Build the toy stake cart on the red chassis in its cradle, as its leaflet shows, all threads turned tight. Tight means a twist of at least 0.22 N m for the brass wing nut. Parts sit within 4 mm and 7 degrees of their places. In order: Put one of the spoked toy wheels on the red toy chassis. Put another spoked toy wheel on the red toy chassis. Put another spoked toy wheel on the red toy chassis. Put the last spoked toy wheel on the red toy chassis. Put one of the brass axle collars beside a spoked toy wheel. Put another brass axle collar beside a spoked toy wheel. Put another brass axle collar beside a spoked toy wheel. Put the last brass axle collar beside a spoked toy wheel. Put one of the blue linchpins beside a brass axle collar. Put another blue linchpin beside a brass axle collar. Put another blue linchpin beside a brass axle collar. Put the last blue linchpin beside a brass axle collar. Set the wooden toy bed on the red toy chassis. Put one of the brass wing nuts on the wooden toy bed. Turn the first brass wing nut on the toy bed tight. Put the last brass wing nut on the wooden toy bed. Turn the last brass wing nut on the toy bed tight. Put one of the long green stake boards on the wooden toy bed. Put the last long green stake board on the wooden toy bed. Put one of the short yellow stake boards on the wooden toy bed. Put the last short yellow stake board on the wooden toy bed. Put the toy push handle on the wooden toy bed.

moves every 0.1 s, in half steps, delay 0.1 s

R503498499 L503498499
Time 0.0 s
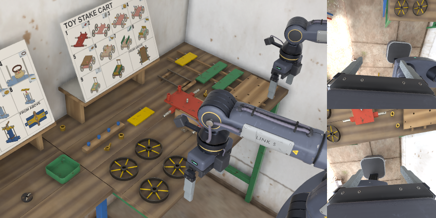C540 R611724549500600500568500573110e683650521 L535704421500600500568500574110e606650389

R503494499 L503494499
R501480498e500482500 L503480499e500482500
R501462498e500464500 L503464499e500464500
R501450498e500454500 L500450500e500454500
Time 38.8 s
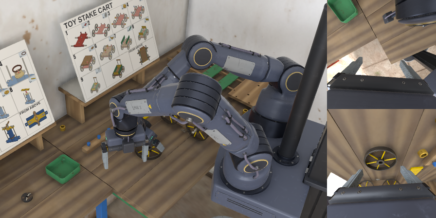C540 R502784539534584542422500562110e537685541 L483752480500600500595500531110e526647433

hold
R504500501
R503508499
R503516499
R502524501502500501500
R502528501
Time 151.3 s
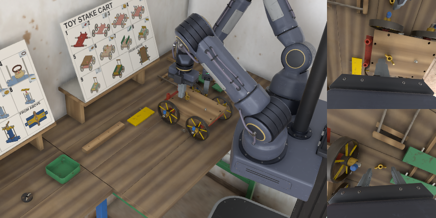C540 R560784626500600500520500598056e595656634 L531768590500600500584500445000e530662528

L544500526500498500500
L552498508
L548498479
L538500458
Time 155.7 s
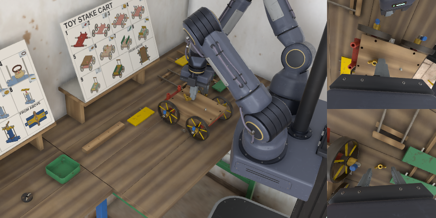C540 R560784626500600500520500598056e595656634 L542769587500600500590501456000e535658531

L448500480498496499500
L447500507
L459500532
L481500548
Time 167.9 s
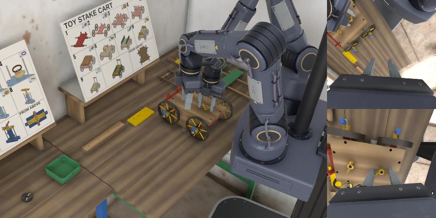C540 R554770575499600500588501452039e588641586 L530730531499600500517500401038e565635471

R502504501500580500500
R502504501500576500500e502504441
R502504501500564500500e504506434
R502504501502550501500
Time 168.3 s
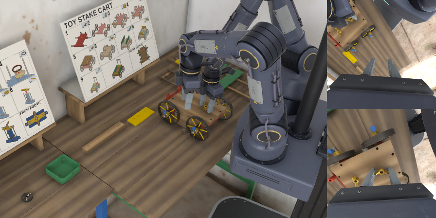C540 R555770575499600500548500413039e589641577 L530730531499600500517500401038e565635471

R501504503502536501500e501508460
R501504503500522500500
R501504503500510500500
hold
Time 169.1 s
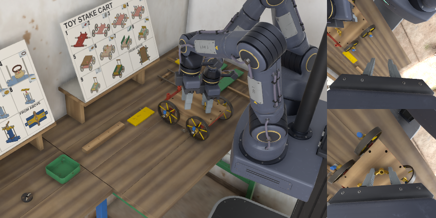C540 R555770575499600500522501403039e591642568 L530730531500600500517500401038e565635471

Re502500488
hold
hold
L504500501
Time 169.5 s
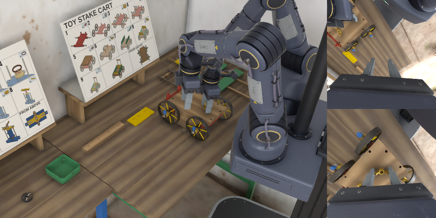C540 R555770575499600500522501402039e591643566 L530730531500600500517500401038e565635471

hold
R502498501
hold
hold
hold
R502498501500500500512
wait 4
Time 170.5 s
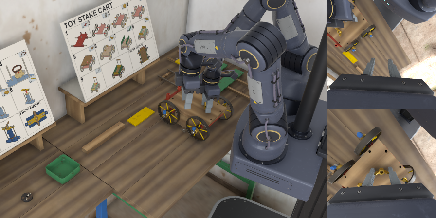C540 R555770575499600500522501402043e591643565 L530730531500600500517500401038e565635471

hold
hold
R502488501
R502476501500500500460
R499470502500490500460
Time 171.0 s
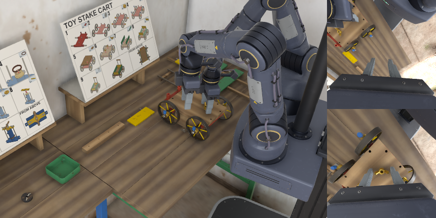C540 R554769575499600501522501402051e592642565 L530731531500600500517500401038e565635471

R495472502500476500460
R491484501500464500500
R489494500500456500460
R489498500500452500500
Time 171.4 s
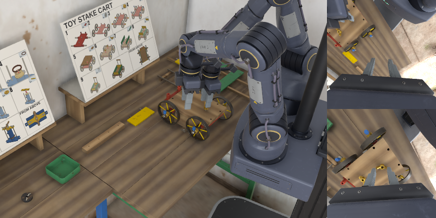C540 R553764575499600500537501407025e595640567 L530730531499600500517500401038e565635471

R489500500500452500500
R491500501500452500500
R489500500500454500500
R489502500500456500500
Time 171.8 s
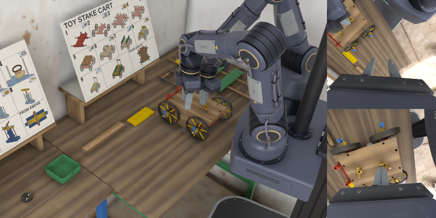C540 R550764576500600500566501425000e593640572 L530730531499600500517500401038e565635471

R491506501500462500500
R496512501498474499500
R500518500
R502516501
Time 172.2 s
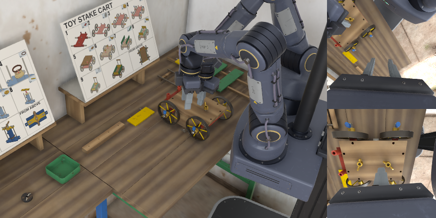C540 R548766576500600500584500446000e590641575 L530730531499600500517500401038e565635471

hold
hold
hold
R502500501
R505502504502498501500
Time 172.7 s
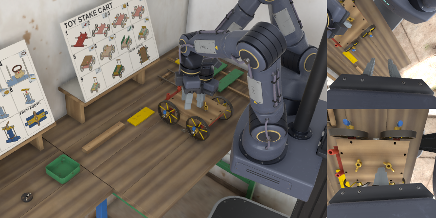C540 R548768576500600500585500447000e589642575 L530730531499600500517500401038e565635471

R516504520502486501500
R528502535500474500500
R543500530498466499500
R554500508500466500500
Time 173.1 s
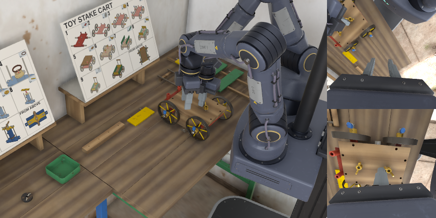C540 R551769579500600500589500455000e589641578 L530731531500600500517500401038e565635471

R552500480500464500500
R541500461501464498500
R513500450501464498500
R486500449500466500500
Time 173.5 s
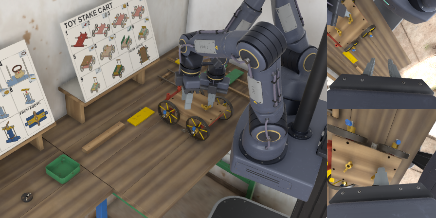C540 R560769577500600500598500479000e593639580 L530730531499600500517500401038e565635471

R462500463500466500500
R450498487500466500500
R450498516499466502500
R461498537499464502500
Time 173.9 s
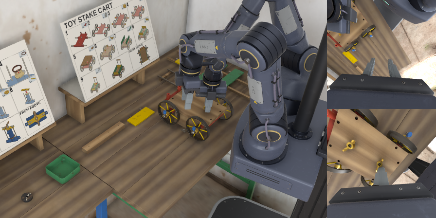C540 R554769570501600501600499503000e590641577 L530730531499600500517500401038e565635471

R488500551499466502500
R511500553499466502500
R537498540500466500500e516492546
R553498519500464500500
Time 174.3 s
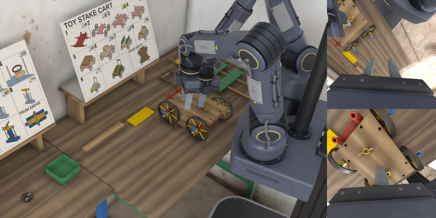C540 R550769578500600500596500528000e588642587 L530731531500600500517500401038e565635471

R556500492500464500500
R545500469502466501500
R521500452501466498500
R498500446501464498500
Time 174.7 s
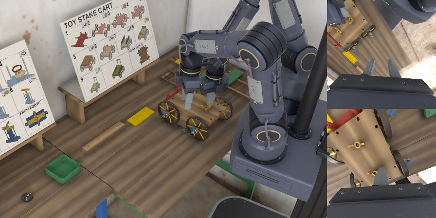C540 R559769578499600500586501551000e592640589 L530730531500600500517500401038e565635471

R470498460500466500500
R454498475499466502500
R448498503497466501500
R456500529498464499500
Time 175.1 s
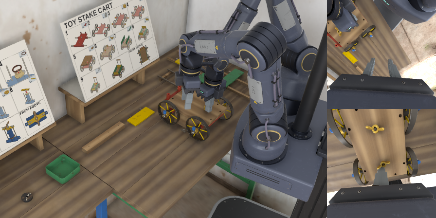C540 R555769570500600501570500571000e588642587 L530730531499600500517500401038e565635471

R477500547499466502500
R500500553499466502500
R529498544500466500500
R549500530502464501500
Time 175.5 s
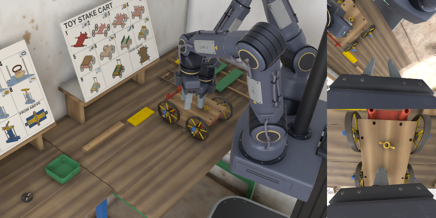C540 R549769577500600500550500587000e586644595 L530731531500600500517500401038e565635471

R554500502502464501500
R550500477500464500500
R532498456501466498500
R506498447500466500500
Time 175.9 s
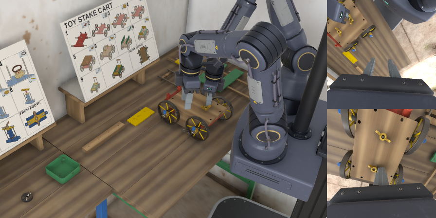C540 R559769579500600500526500596000e590641598 L530730531500600500517500401038e565635471

R479500452500466500500
R459500466500466500500
R451500495500466500500
R451498519497466501500
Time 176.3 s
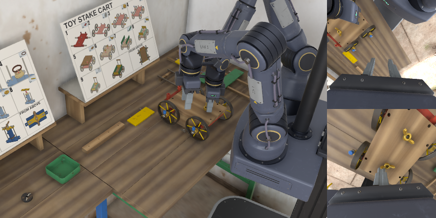C540 R556769570500600501502499600000e587643595 L530730531499600500517500401038e565635471

R468498542497464501500
R491500556499464502500
R520500552501466503500
R542500538502466501500
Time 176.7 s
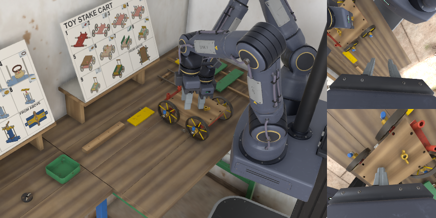C540 R549769576500600500476501597000e585646603 L530731531500600500517500401038e565635471

R554500510502466501500
R553500487500466500500
R539498463500464500500
R518498449501466498500e486506485
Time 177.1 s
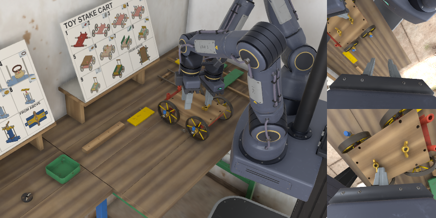C540 R558769580499600500453500588000e589644606 L530730531500600500517500401038e565635471

R489500447501464498500e472514488
R465500460500466500500e467522497
R452500485500466500500e472524513
R448500509497466501500e479524529
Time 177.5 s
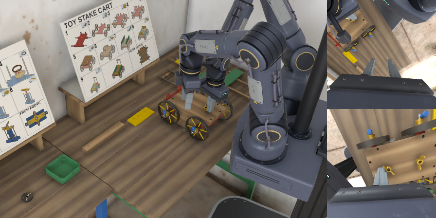C540 R557769571500600501432500574000e585646604 L530730531499600500517500401038e565635471

R462500535497466501500e494518540
R480498550499466502500e508512545
R512498551500464500500
R532496543500468500500
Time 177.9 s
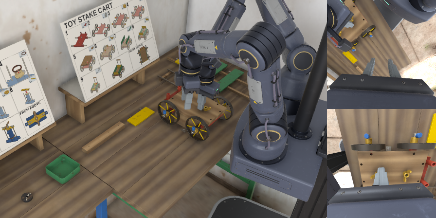C540 R549770575500600500416500554000e583650611 L530731531500600500517500401038e565635471

R530490530500480500500
R514480509502492501536
R508478490
R508482477500500500500
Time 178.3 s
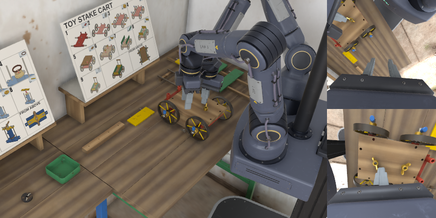C540 R553768582500600500409500541000e589648616 L530730531499600500517500401038e565635471

R507490473
R507494475
R506498483
R504498489
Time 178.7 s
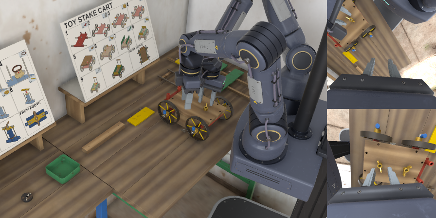C540 R554765577500600500409500540036e589647614 L530730531499600500517500401038e565635471

hold
hold
hold
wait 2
R503508499500506500500
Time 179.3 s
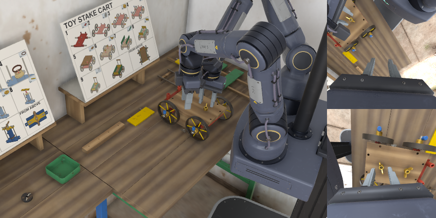C540 R554765575500600500409500541036e589647613 L530730531499600500517500401038e565635471

R503518497500508500500
R503524497500506500500
R503524499
R502518501
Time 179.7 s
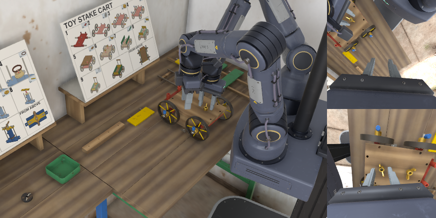C540 R554769575500600500410500544036e586648612 L530730531499600500517500401038e565635471

R502510501
hold
hold
R502500501500500500464
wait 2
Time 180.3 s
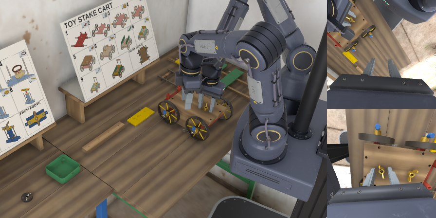C540 R554771575500600500410500544036e584649611 L530730531499600500517500401038e565635471

R503498499
hold
hold
hold
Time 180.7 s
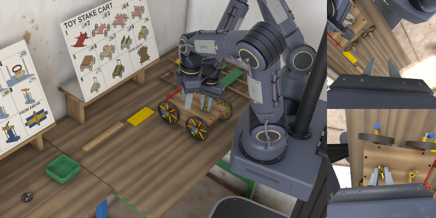C540 R554771575500600500410500544015e584650611 L530730531500600500517500401038e565635471

hold
R503498499500516500500
R503498499500532500500
R503498499500538500500
R503498499500538500500
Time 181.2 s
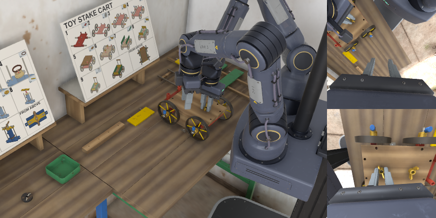C540 R554771575500600500418500557015e584649610 L530730531499600500517500401038e565635471

R502498501500538500500
R502498501500538500500
R502498501500538500500
R503498499500538500500
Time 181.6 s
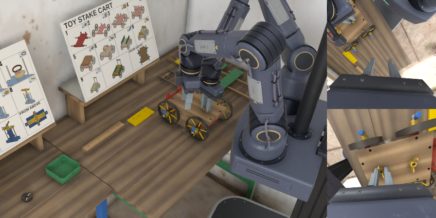C540 R554771575500600500436500577015e585648607 L530730531499600500517500401038e565635471

R503498499500538500500
R503498499500538500500
R504498499500540500500
R504498501500540500500
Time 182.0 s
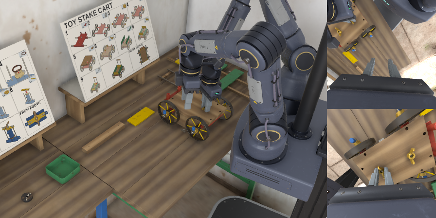C540 R554771575500600500460500592015e585646604 L530730531500600500517500401038e565635471

R504498499500540500500
R503498499500536500500
R503498499500528500500
R503498499500520500500
